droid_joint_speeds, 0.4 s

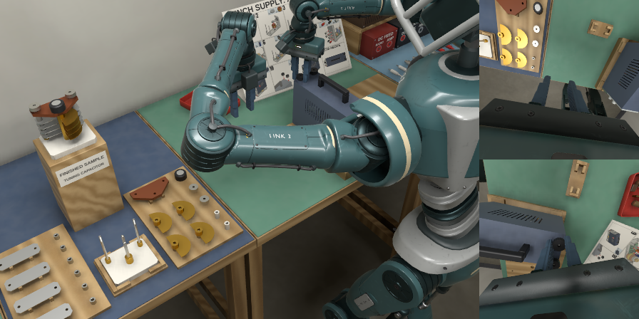R joints 95 7 -87 75 -87 95 133, 488 24 190, 1 -1 -100, 90 43 1, 22. L joints 121 68 -100 116 109 -102 50, 373 298 271, 0 0 -100, 0 -100 0, 34. Torso joints 441. Base. Camera -458 839 1001, 63 -40 -67, -57 -82 -4

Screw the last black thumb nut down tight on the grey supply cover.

[0.00, 0.00, 0.00, 0.00, 0.00, 0.00, 0.07, 1.00, 0.00, 0.00, 0.00, 0.00, 0.00, 0.00, 0.00, 0.69, 0.000, 0.000, 0.000, 0.000]
